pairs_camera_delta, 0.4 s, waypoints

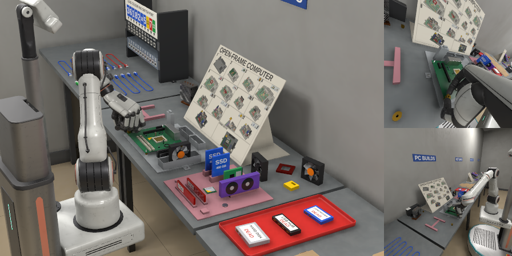R -259 22 2481, 0 90 43, 95 14 -30, 1, tips 24 49 155, 26 81 156, 9 62 91, -14 58 81, -31 59 74. Base. Camera 1888, 0 -91 -42

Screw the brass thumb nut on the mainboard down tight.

position x=+1 y=+0 z=+0 rotation rx=+0.0 ry=+0.0 rz=+0.1 grip=+5 thumb thumb_x=+0 thumb_y=-4 thumb_z=+0 index index_x=+1 index_y=+4 index_z=+0 middle middle_x=+0 middle_y=+1 middle_z=+2 ring ring_x=+0 ring_y=+1 ring_z=+2 little little_x=+0 little_y=-1 little_z=+1
